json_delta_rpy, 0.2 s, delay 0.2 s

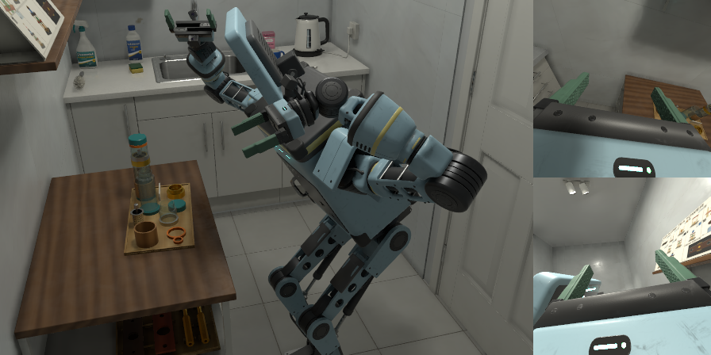R 350 -246 643, 36 65 67, 88 -48 -1, 110. L 413 316 485, 92 -16 -35, -18 -98 -1, 110. Base. Camera 776 1268 939, -35 -81 -47, -91 41 -2

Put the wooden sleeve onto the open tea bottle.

{"right": {"position": {"x": 6.1, "y": 35.6, "z": -44.2}, "rotation": {"roll": -10.2, "pitch": 5.9, "yaw": 4.1}}}
